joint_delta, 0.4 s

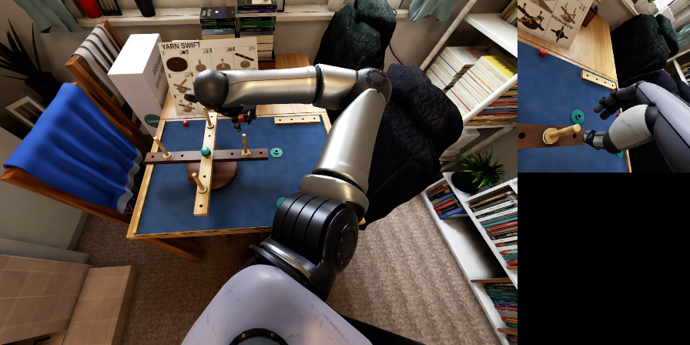R joints 144 79 44 126 71 112 -58, 383 -348 260, 0 1 -100, 8 -100 -1, 26, tips 12 20 105, 20 58 105, 5 59 105, -8 33 55. Torso joints 750. Base. Head -52 59. Camera 92 -55 667, 32 -40 -86, -78 -62 0

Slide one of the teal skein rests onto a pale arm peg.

R504499503500504505498501t500500500i500500500m500500500r500500500 B500500498 E500500
